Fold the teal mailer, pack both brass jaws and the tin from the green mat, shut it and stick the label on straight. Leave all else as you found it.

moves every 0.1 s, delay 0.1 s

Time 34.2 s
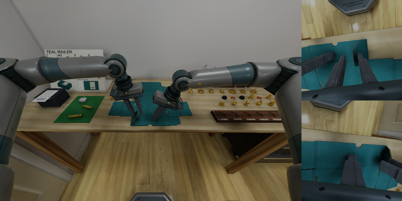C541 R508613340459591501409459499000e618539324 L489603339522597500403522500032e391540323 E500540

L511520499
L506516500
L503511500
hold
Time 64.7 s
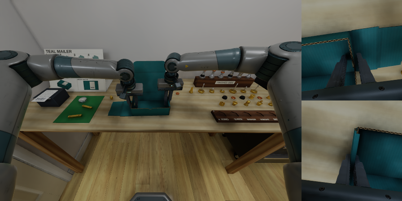C541 R530609367500600509400501496009e607529327 L478610363499597524400500496028e397535325 E500540

L502441492e501466491
L505438490501501499500
L517450490506503497500
L530466489511504494500
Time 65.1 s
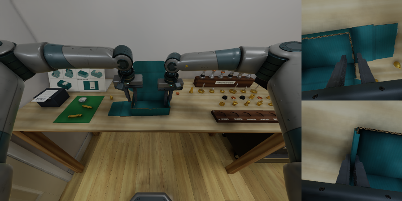C541 R530609367500600508400501496009e607529327 L479595362499597525400500496028e397526322 E500540

L543482487516506492500
L550491487518507490496
L553496487519507489500
L555499487520507489490e523504513
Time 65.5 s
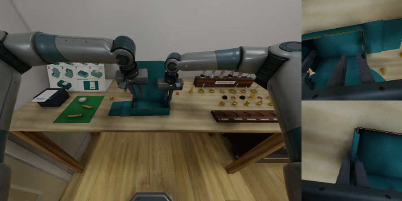C541 R530609367500600508400500496009e606529327 L490586358508592538400508502024e400521322 E500540

L555501488520507488500e527507514
L556503489520508488493
L556504490520508488500
R500499499500500500509 L555505491520508489495
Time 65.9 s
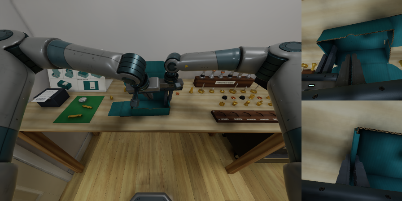C541 R530609367500600508400500496009e606529328 L507587355522580556402518512003e409523327 E500540

L555510494517507490500e544525519
L553515498513505492500e546527518
L538516500508503495500e535524513
L522514500
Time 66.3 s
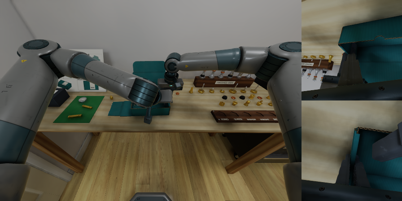C541 R530609367500600508400500496009e606529327 L524590354534565568406525524000e422530333 E500540

L507512499
L500512499
L498514499
L498519499
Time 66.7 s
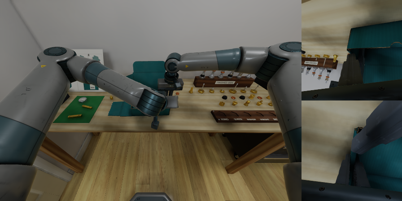C541 R530609367500600509400500496009e607529328 L530594354537561570407526526000e428536335 E500540

L498523499
R500499499500500500507 L498526499
L498527499
hold
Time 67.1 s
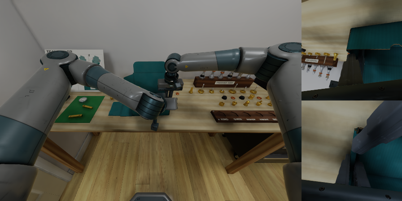C541 R530610368500600508400500496010e607530328 L530594355538558572408527527000e428538336 E500540

hold
hold
hold
hold
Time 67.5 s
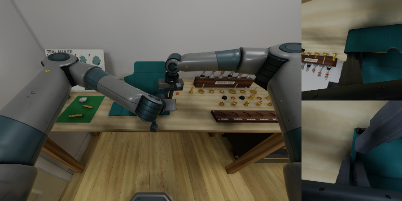C541 R530610368500600509400500496010e607530328 L529595355538557573408527526000e427539337 E500540

hold
hold
L504507498e502493500
R499499499500500500490 L501493498e498483497
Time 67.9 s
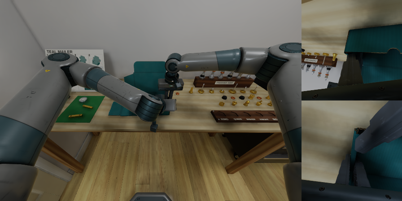C541 R530610368500600508400500496009e607530328 L529595355538557573408527526000e427539337 E500540

L486482496493501504500e481473491
L466474494492500503500e459470484
L443476497490499503500e434475477
L429484500487498504500e422482471
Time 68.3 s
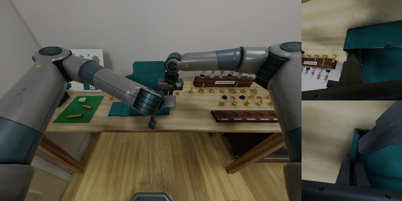C541 R529609367499600508400500496009e606529327 L525592353536563569407526525000e422533333 E500540

L423493505485498504500e418490465
L423497507484497505500e421492462
L423498507483497505500e426496459
L424498507483497505500e433499458
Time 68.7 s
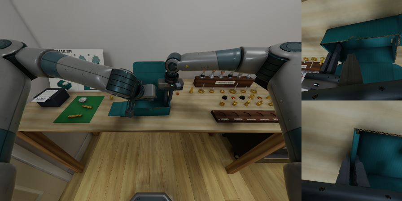C541 R530609367500600508400500496009e607529327 L500588355531575558405525519000e393527320 E500540

L424500507483498505500e439503458
L424502508484498504500e447506459
R501500499500500501500 L425507509484497505500
R501500500500500503500 L426511510484497505500
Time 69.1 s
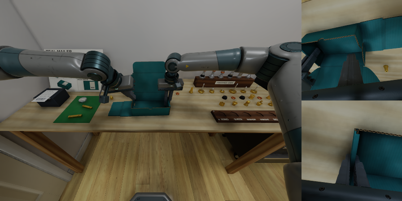C541 R530609367500600508400500496009e607530327 L476588358526586544403523512000e374528306 E500540

R501499500500500505500 L427515511484497505500
R502499500500500507500 L428517512484497505500
R501499499500500508500 L431520512484497505500
R501499498500500507500 L439525510484497505500e490513492
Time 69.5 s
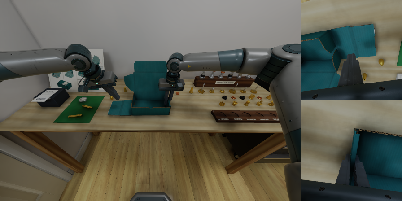C541 R530609368496600508400496496009e610531327 L455592361521593531402520506000e366532300 E500540

L458538507484498505500e501513505
R501499499 L478549504485498505500
L493542502489498504500
L499526500
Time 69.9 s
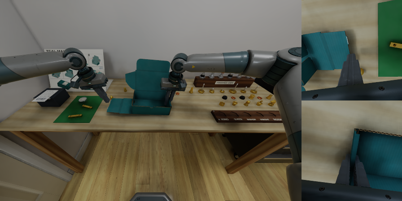C541 R530609367490599508401490496009e613532325 L439605364516598512401516500000e365538300 E500540

L501509499498499502500
hold
hold
hold
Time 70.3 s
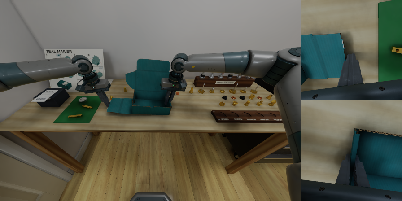C541 R530609367490599508401490496009e613532325 L439610364514599509401514498000e366539301 E500540

hold
hold
R501499499
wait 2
L505498499
R501499499 L509497499500500499500
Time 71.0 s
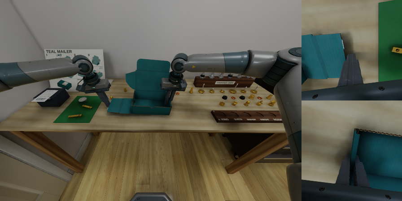C541 R530609367490599508401490496009e613532325 L439610364513599509401513498000e366539302 E500540

L510493499
L508488499
L509477499
L512467499
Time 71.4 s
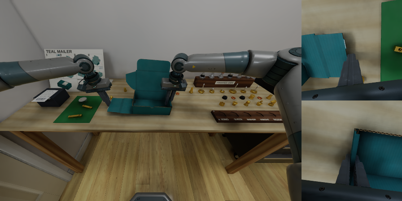C541 R531609367491599508400491496009e614532325 L441608364514599509401514498000e367538302 E500540

R498499499500500500500 L517460500
R498499499500500499500 L522459500500500500520e517476510
R498499499500500498500 L524461500500500502500e521475513
R498499499500500497500 L525464499500500504535
